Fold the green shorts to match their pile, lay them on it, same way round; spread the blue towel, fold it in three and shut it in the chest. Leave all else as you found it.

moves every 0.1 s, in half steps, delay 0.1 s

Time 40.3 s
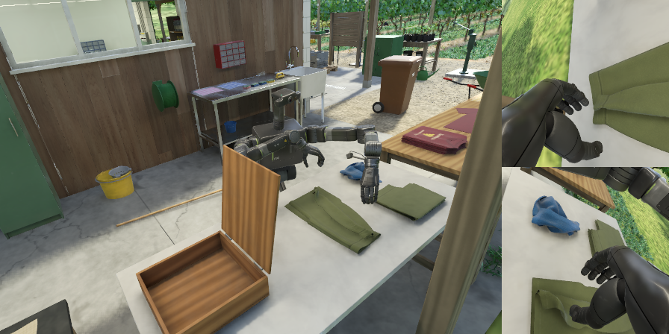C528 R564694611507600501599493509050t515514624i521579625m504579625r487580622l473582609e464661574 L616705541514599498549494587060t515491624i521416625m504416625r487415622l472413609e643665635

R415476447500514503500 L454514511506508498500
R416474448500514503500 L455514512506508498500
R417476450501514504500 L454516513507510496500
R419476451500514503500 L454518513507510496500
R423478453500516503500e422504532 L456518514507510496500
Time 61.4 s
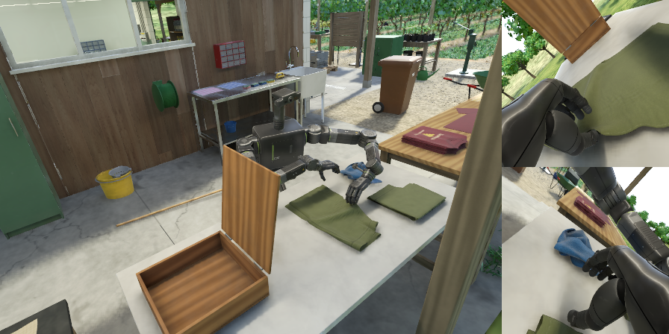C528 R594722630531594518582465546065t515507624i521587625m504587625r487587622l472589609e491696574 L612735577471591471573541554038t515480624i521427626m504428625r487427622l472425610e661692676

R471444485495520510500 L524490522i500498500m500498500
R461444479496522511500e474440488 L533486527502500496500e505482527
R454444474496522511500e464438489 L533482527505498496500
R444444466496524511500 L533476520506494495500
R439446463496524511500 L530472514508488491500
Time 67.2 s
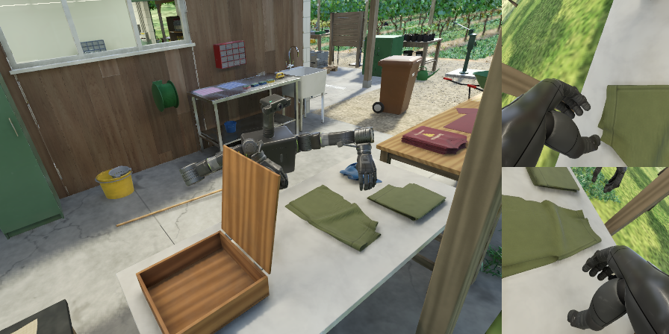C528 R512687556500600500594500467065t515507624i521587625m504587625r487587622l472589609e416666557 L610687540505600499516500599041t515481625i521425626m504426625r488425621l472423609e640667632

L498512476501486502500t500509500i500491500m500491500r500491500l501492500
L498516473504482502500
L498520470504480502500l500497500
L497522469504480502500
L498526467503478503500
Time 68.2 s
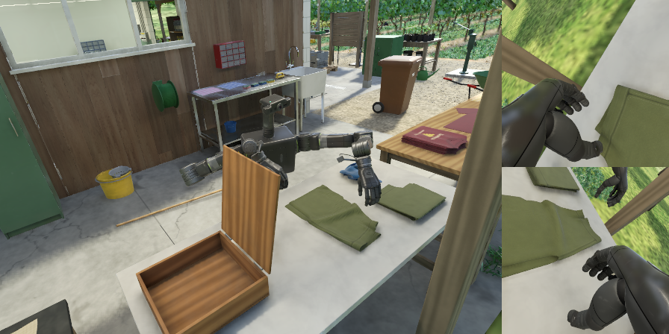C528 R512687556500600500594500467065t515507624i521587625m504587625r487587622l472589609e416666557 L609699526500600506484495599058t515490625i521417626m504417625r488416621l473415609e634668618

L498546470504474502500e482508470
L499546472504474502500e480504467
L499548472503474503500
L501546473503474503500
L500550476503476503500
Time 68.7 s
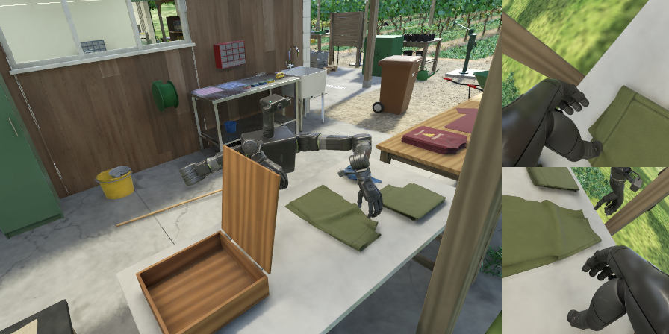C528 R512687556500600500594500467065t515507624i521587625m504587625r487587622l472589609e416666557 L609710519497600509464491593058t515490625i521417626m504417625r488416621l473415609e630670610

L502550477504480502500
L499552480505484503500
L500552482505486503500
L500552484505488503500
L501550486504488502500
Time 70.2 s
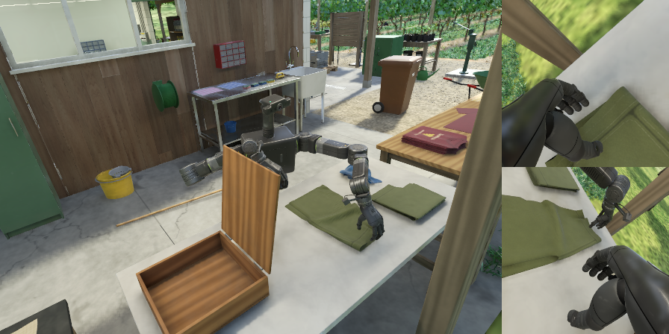C528 R512687556500600500594500467065t515507624i521587625m504587625r487587622l472589609e416666557 L609733511491598514445483582058t515490625i521417626m504417625r488416621l473415609e623680601

L500518503
L500520503497500497500
L500520503497500497500
L500520503497500497500
L500514503
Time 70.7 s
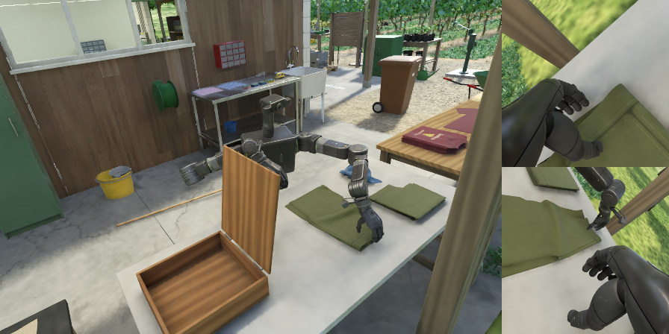C528 R512687556500600500594500467065t515507624i521587625m504587625r487587622l472589609e416666557 L609738511492599512445486582058t515490625i521417626m504417625r488416621l473415609e624681602

L500508503497500500500
hold
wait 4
L501498502
hold
L501498502
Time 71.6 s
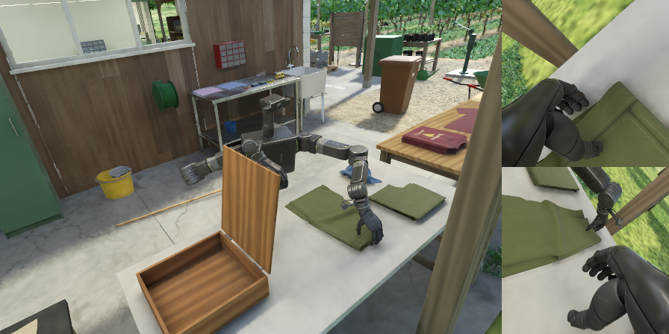C528 R512687556500600500594500467065t515507624i521587625m504587625r487587622l472589609e416666557 L610739511493599511445487582058t515490625i521417626m504417625r488416621l473415609e624682602

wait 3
L500502503
L500504503
L500506503
L498506501
L498506504
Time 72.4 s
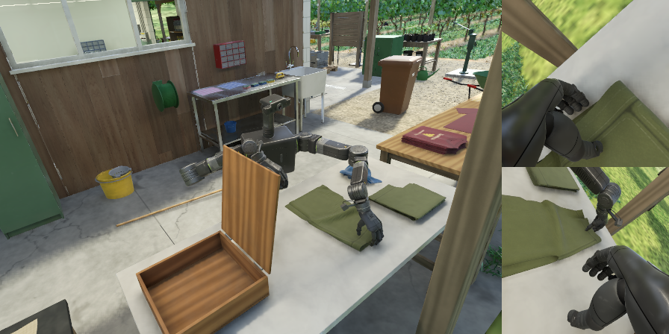C528 R512687556500600500594500467065t515507624i521587625m504587625r487587622l472589609e416666557 L610740511493599510445487582058t515490625i521417626m504417625r488416621l473415609e624683602

L498508504
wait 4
L500506503503500500500i501500500
hold
hold
hold
Li500499500
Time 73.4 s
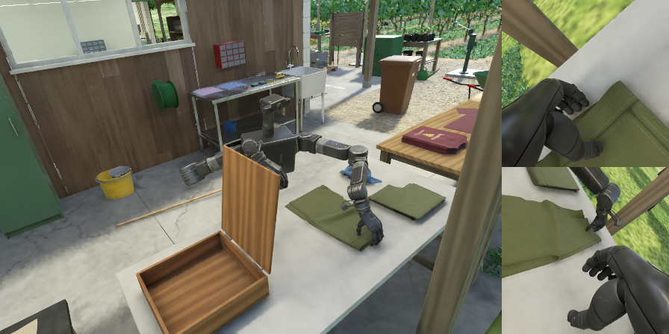C528 R512687556500600500594500467065t515507624i521587625m504587625r487587622l472589609e416666557 L610740511493599510445488582058t515490625i521417625m504417625r488416621l473415609e624683602

L497508505499500498500m501499500
L497508505497500497500
L497508505496500495500m501499501
L498508504496500495500
L498508504496500495500m500500501
L497508505496500498500
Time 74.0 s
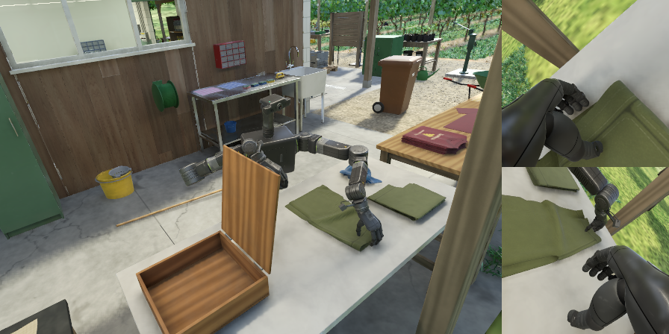C528 R512687556500600500594500467065t515507624i521587625m504587625r487587622l472589609e416666557 L610741511496600506444493583058t515490625i521417625m505417625r488416621l473415609e625683604

hold
L498506504500502500500i500499501
Lt500500499
Lm499499500
L500508503i500500499m499499500
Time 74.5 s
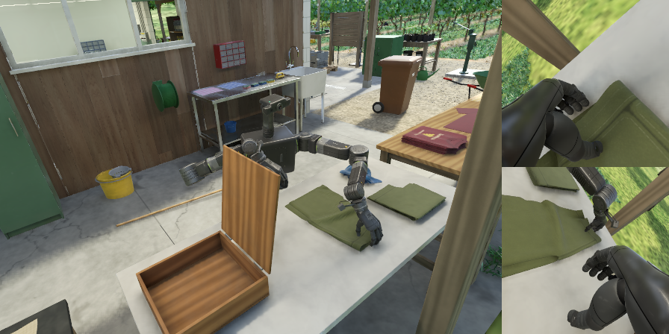C528 R512687556500600500594500467065t515507624i521587625m504587625r487587622l472589609e416666557 L610741511498600504445496583058t515490624i521416626m504417626r488416621l473415609e626683604

hold
hold
hold
L498506504t500493500i500506500m500505500r500505500l500504500
L497506505
L495506510504500502500r500505500l500504500
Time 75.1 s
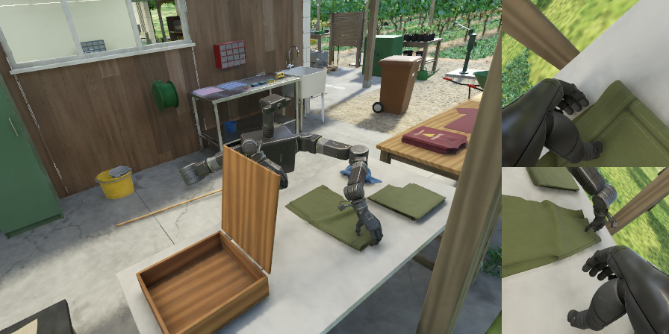C528 R512687556500600500594500467065t515507624i521587625m504587625r487587622l472589609e416666557 L610741511498600504445496583055t515488624i521419625m504418625r488418621l473417609e626683604

L495506510505498503500t501495500i500505500m500505500r500505500l500504500
L495506510t501495500m500504500r500505500l500504500
L495506510505500503500m500504500r500504500l500504500
L493508511t500496500i500505500m500504500r500504500l500504500
L495508510505500503500m500504500r500504500l500504500
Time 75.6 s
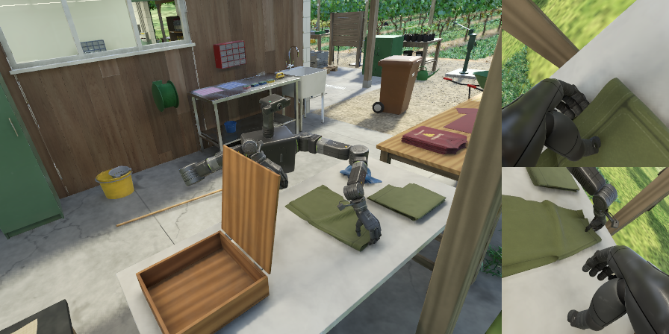C528 R512687556500600500594500467065t515507624i521587625m504587625r487587622l472589609e416666557 L609741512496600506444493583044t515482624i521421625m504425625r488426621l473423609e626683604

L495508510505500503500t500496500m500505500r500504500l500504500
L493508511505500503500i500504500m500505500r500504500l500504500
L493508511505500503500t500497500m500505500r500504500l500505500
L493508511505500503500t500496500i500504500m500505500r500504500l500505500
L493508511507500502500i500504500m500505500r500504500l500505500
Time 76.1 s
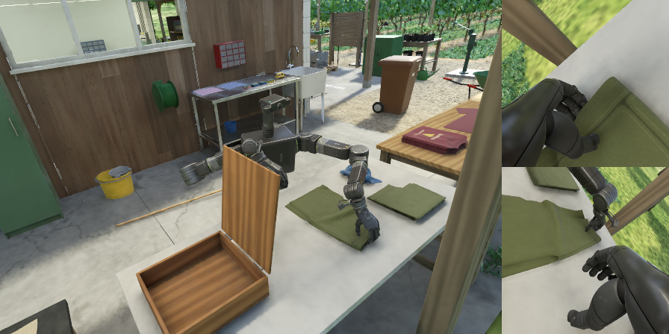C528 R512687556500600500594500467065t515507624i521587625m504587625r487587622l472589609e416666557 L608741514494600507444491582036t515478624i521423625m504431625r488432621l472430609e626683604

L493508511507500502500t500496500m500505500r500504500l500505500
L493508511507500502500t500496500i500504500m500505500r500504500l500505500
L493508511505500503500i500504500m500505500r500504500l500506500
L493508511505502503500t500496500m500506499r500505500l500506500
L493508511505502503500t500496500i500504500m500506499r500505500l500506500
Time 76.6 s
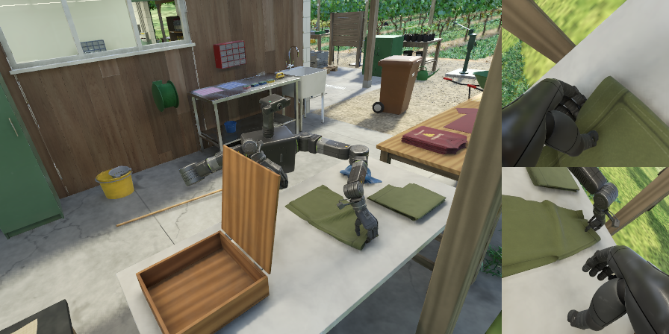C528 R512687556500600500594500467065t515507624i521587625m504587625r487587622l472589609e416666557 L607741515493599510444488582027t515474624i521427625m504438626r488437621l472439609e626683604

L493508511505500503500t500496500m500505500r500505500l500506500
L493508511505500503500t500495500i500504500m500505500r500505500l500506500
L493506511505500503500t500495500m500505500r500505500l501506500
Lt500495500i500503501m500506500r500505500l501506500
Lt500494500i500503501m501506500r500505500
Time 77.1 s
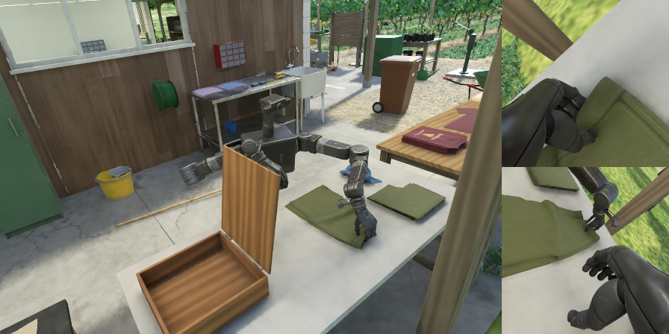C528 R512687556500600500594500467065t515507624i521587625m504587625r487587622l472589609e416666557 L606741516491599512445485582017t515469625i521431625m503445626r488445622l472448610e626683605

L497508505503500500500t500493499i500504500m501507499r500505500
Lt500492500i500506500m501507499r500505500
Lt500496499i500506500m500504498r500505500
Li500505500
Li500506500
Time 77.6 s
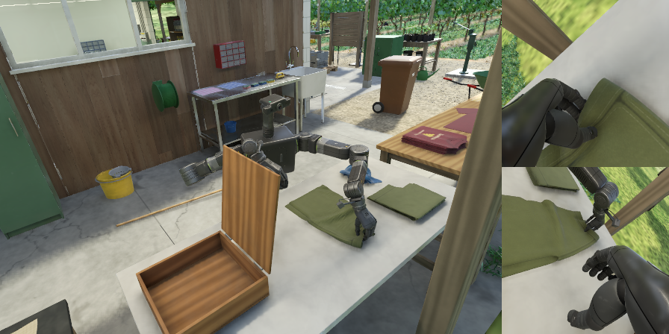C528 R512687556500600500594500467065t515507624i521587625m504587625r487587622l472589609e416666557 L606741516491599513445484582011t515468626i521437626m504448627r487451622l473451610e626683604

L498506504i500506500
Li500507500
Li500508499
Li500509499
Li500509499
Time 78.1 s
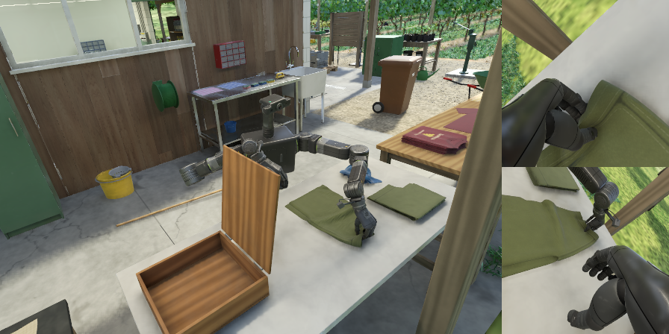C528 R512687556500600500594500467065t515507624i521587625m504587625r487587622l472589609e416666557 L606741516491599513445484582009t515469625i521444627m504448626r487452622l473451610e626683604

Li500509498
Lt501486497i499508497m501505498
Lt502475492i498511495m501508496
Lt504465486i498516493m501510495
Lt504465485i498517492m501510495
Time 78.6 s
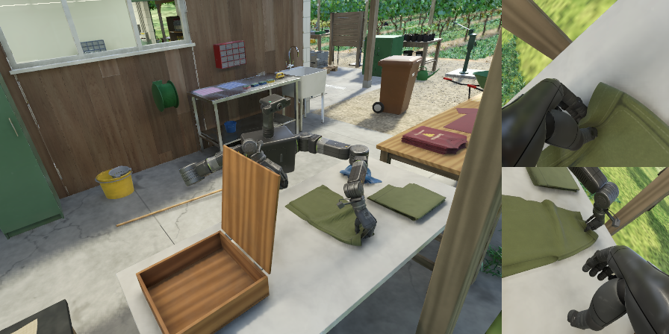C528 R512687556500600500594500467065t515507624i521587625m504587625r487587622l472589609e416666557 L606741516491599513445484582004t515467625i520449626m504449626r487452622l473451610e626683604

Li500517492
Lm500510495
hold
hold
L500494503i499518492
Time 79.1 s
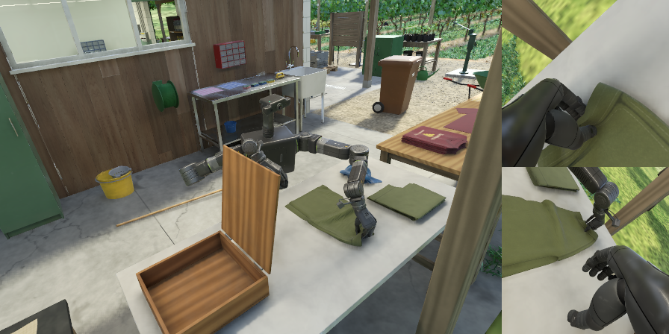C528 R512687556500600500594500467065t515507624i521587625m504587625r487587622l472589609e416666557 L606741517491599513445484582002t515466625i521448626m503450626r487452622l473451610e626683604

L498490504499500498500
L497482505t504467485
L494474505496500498500m502510495
L495466507496500498500
L494464508495500497500
